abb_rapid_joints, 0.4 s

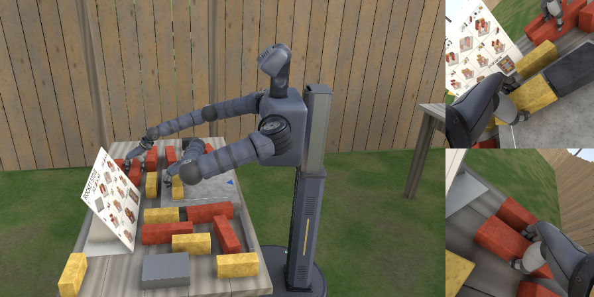R joints 68 24 -82 48 62 -41 22, 741 -197 44, 1 0 -100, 98 18 1, 44, tips 16 16 124, 21 75 126, 4 75 125, -13 75 122, -28 74 109. L joints 70 15 -96 104 33 -91 104, 493 -15 79, -1 -3 -100, -98 -19 1, 44, tips 15 -14 125, 21 -73 125, 3 -73 125, -13 -74 121, -27 -73 109. Torso joints 647. Base. Camera 199 1432 951, 5 -90 -43, -100 -5 0
T_ROB_R: MoveAbsJ [68.5,23.7,-81.9,48.2,62.5,-40.7,21.5], vmax, fine, tool0;
T_ROB_R: g_MoveTo 44.0;
T_ROB_R: Set_thumb [16.1,15.8,124.4];
T_ROB_R: Set_index [21.0,74.8,125.5];
T_ROB_R: Set_middle [3.8,74.8,125.2];
T_ROB_R: Set_ring [-12.7,74.6,121.6];
T_ROB_R: Set_little [-27.9,74.1,109.3];
T_ROB_L: MoveAbsJ [70.1,15.4,-96.2,103.9,32.7,-90.7,104.1], vmax, fine, tool0;
T_ROB_L: g_MoveTo 44.2;
T_ROB_L: Set_thumb [14.7,-14.1,124.7];
T_ROB_L: Set_index [21.4,-73.0,125.5];
T_ROB_L: Set_middle [3.2,-73.5,125.4];
T_ROB_L: Set_ring [-12.7,-73.6,121.4];
T_ROB_L: Set_little [-27.0,-73.2,109.3];
Set_torso [647.3];
Set_base [0.0,0.0,0.0];

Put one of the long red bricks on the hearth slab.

T_ROB_R: MoveAbsJ [70.3,26.4,-81.0,53.6,62.7,-43.8,21.4], vmax, fine, tool0;
T_ROB_R: g_MoveTo 29.2;
T_ROB_R: Set_thumb [16.2,46.8,116.4];
T_ROB_R: Set_index [20.7,56.6,121.1];
T_ROB_R: Set_middle [4.1,64.1,122.2];
T_ROB_R: Set_ring [-11.6,69.6,120.6];
T_ROB_R: Set_little [-27.9,71.1,109.3];
T_ROB_L: MoveAbsJ [69.8,15.6,-96.3,104.0,32.3,-90.5,104.3], vmax, fine, tool0;
T_ROB_L: g_MoveTo 31.5;
T_ROB_L: Set_thumb [14.6,-14.3,124.7];
T_ROB_L: Set_index [21.4,-73.4,125.4];
T_ROB_L: Set_middle [3.2,-73.9,125.3];
T_ROB_L: Set_ring [-12.6,-74.0,121.4];
T_ROB_L: Set_little [-26.9,-73.7,109.3];
